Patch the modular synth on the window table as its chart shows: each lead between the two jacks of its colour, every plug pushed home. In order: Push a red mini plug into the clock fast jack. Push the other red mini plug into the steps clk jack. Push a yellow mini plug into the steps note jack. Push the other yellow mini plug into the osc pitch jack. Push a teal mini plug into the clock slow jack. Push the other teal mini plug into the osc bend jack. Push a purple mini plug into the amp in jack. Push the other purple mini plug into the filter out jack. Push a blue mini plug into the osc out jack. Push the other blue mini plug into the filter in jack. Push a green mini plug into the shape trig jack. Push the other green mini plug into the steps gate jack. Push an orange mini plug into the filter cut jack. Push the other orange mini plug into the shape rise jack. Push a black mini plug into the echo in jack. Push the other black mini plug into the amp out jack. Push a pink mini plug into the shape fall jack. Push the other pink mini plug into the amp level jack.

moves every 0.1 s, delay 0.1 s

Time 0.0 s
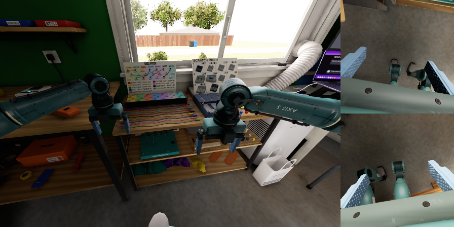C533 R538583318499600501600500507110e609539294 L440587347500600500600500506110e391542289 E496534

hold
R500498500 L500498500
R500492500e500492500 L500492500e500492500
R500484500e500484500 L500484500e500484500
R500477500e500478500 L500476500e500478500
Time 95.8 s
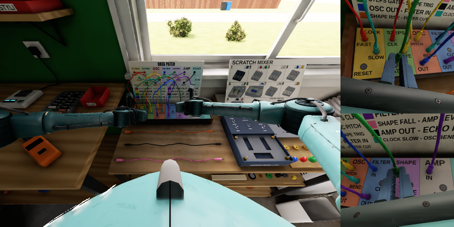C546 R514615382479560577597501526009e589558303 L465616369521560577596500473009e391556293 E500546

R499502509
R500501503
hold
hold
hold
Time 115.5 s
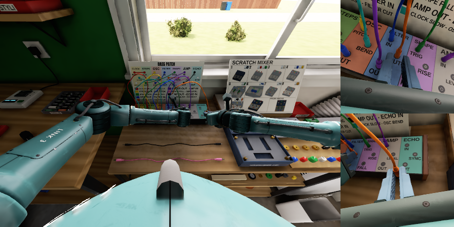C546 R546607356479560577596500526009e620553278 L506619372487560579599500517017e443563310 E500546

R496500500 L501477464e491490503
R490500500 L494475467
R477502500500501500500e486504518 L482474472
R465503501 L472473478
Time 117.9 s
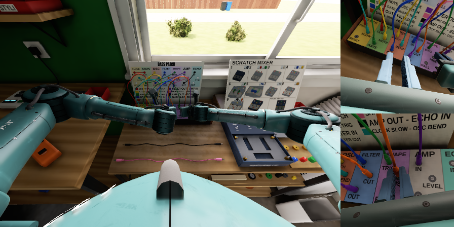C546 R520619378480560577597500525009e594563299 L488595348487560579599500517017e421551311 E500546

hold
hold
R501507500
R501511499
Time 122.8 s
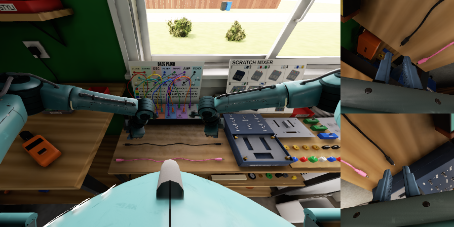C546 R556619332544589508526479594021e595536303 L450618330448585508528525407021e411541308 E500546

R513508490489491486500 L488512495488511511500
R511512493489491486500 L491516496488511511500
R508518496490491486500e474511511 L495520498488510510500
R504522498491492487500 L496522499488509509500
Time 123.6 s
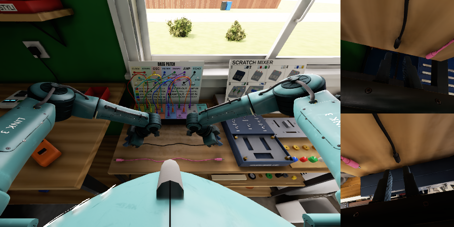C546 R562631328570571499501500600021e579544310 L445631328429571500500499400021e422550311 E500546

hold
hold
R501505502501500500496 L500504503500501500496e503498501
R501510503501499500500 L500509505
R501512503 L500511505500501500500
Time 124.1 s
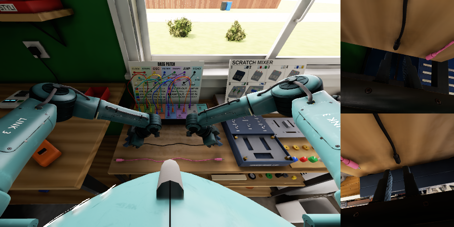C546 R562631328571570500500500600018e579545310 L445631328429571500499500400019e423550311 E500546

R500511502 L500511502
R500511501 L500511501
R500511500 L500511500
L500507500
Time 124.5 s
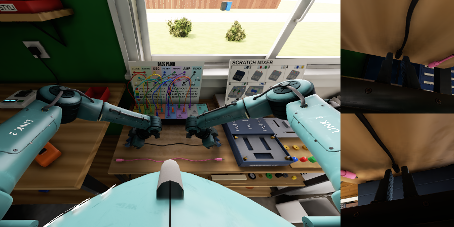C546 R563636329571570501499500600017e577549310 L445636329429571501498500400017e425553311 E500546

hold
R500504500500500501500
R500504500500500501482 L500503500500500500483
hold
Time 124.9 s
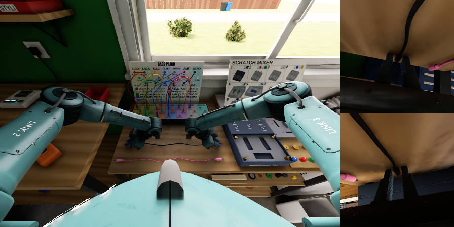C546 R563637330571570501500500600018e577549310 L445637330429570501498500400017e426554312 E500546

hold
hold
L499503500
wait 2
R500500501 L499499500
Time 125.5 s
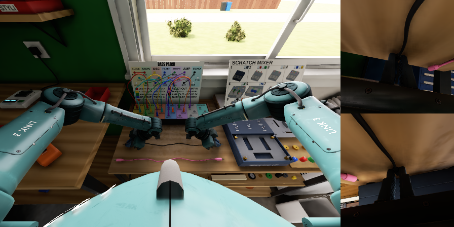C546 R562637329571570500500500600009e577549310 L445637330429570501498500400009e426554312 E500546

R499495501501500502500 L500494500500500499500
R498485501502501503500 L501484501501499497500
R497474500503503505500 L503474500503497494500
R497468500505505509500 L504468500505495491500
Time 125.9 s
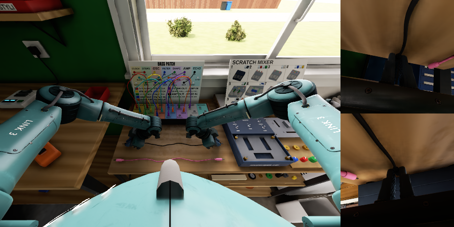C546 R562634329570572501500498600009e579547309 L445634329430572502498501400009e424551311 E500546

R496467501507507512500e526473492 L504467500506493488500
R496473501507509514500e527476489 L505472502507492486500e482486495
R495480502508509515500 L505480503508492485500e473485490
R496489503508509515500 L504489503508492484500e475490489
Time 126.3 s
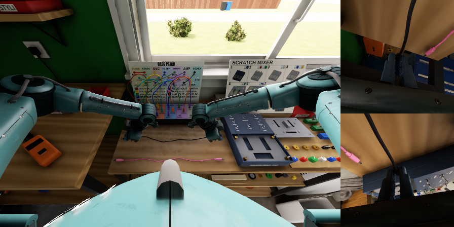C546 R561622330558582502510490599009e589537307 L447621330442582502508508401009e414543309 E500546

R496493504508509515500 L504493504508492484500e473492487
R495496504508509515500 L505496504508492484500
R495496504509509515500 L505496505508492484500
R495495504509508515500 L505495505508491485500
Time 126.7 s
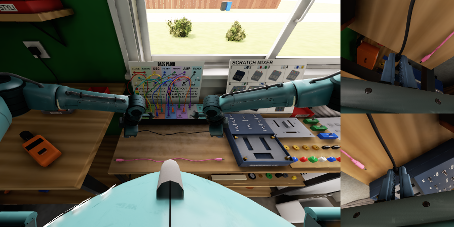C546 R559618331539592506526482595009e599534301 L449618331462592507522516404009e403540304 E500546

R496495504509508515500 L504495505508491485500
R495495504508509516500 L504494505508492485500
R495495504508509516500 L504494505508492484500
R495494505508508515500 L505494505508492484500
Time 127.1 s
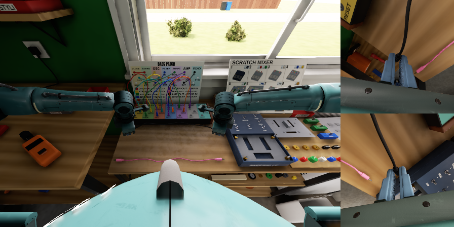C546 R557616333520597515542478588009e608535293 L451615333482597514538520410009e394540298 E500546

R496494505509508515500 L505494505508492484500
R496493505509509515500 L504494505508492485500
R496493505509509515500 L504493505509492485500
R495493505508509515500 L504493505509492485500
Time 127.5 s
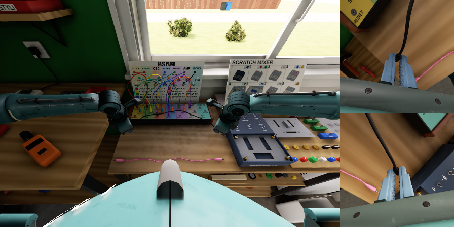C546 R555613335501597526557478579009e616536285 L453613335502597524553519417009e385541290 E500546

R496494505508509515500 L504493505508492484500
R496493505509508515500 L505493506508492484500e487502482
R497493506509508515500 L507493506508492485500
R502492512509509515500 L515494507507493487500
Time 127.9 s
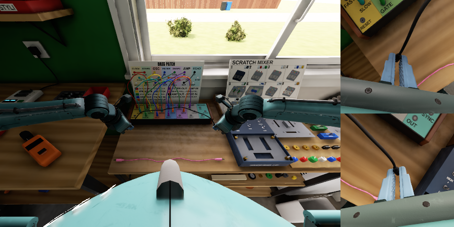C546 R553610337485591538571483569009e622539277 L454610337520591536566515426009e379543282 E500546

R509493520508509515500 L525497509506495489500
R519494530508508515500 L538500512504496492500
R524494538508508514500 L547501514503497494500
R520497541507507512500e500501500 L552502514503497495500
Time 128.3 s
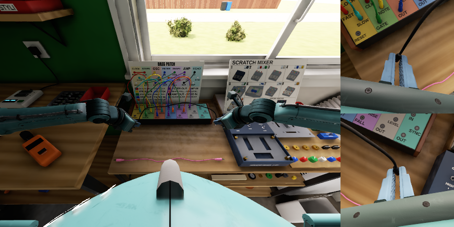C546 R557607345472581551581492558009e626541269 L464608341531584546574509433009e381546284 E500546

R509501541506505509500e493500514 L552503514503498496500
R495506541504503505500e486504526 L552502514503498496500
R485510540502502503500e480508533 L553502514502498495500e541512528
R479513538e476509536 L553502514502497495500e544512525
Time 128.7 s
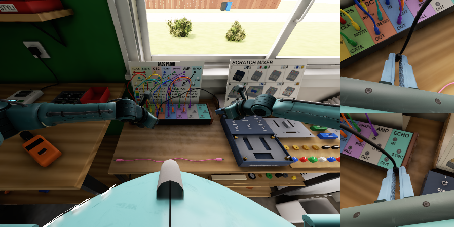C546 R561608362466572560586498551009e624542273 L486609347534580550577507436009e396553298 E500546

R478512538 L552502514503497495500e544512521
R478512536501501500500 L552502514503498495500
R479511534501501501500 L550502515503498496500
R484509526 L546504518503498496500
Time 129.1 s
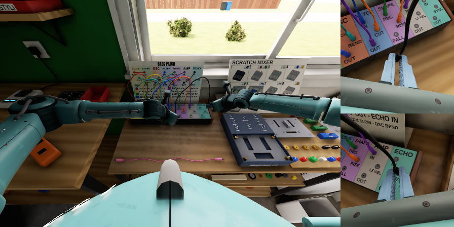C546 R552612378465571561587499550009e613545288 L508610352538576554580503439009e414557307 E500546

R490506517 L540506522502498496500
R495503508 L531509527502499497500
L524510529502499498500e530503503
L516508524
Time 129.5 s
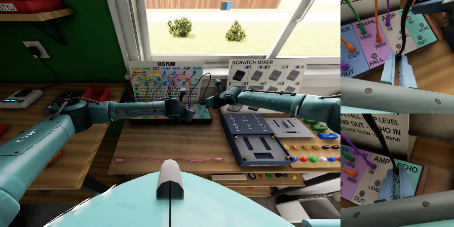C546 R548615386465570562587500549009e606548294 L525612361540572557581501442009e431562310 E500546

L510504517501500499500
L504503509
hold
R500500500
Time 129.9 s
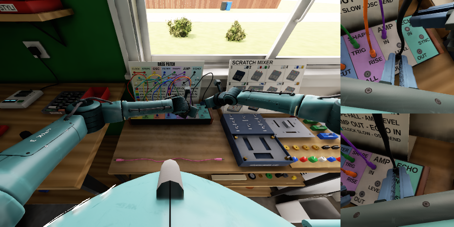C546 R548616386465570562587500549009e606548294 L531615368541571558582500442009e439563310 E500546

hold
hold
hold
hold
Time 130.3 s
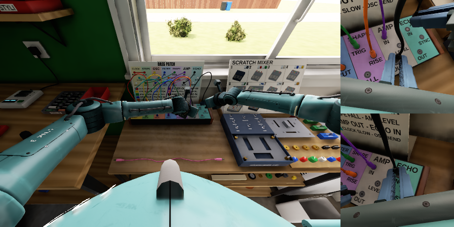C546 R548616386465570562587500549009e606548294 L531615368541571558581500442009e439563310 E500546

hold
R498504500 L501503500
R497507501 L502506499
R498508501 L502508499
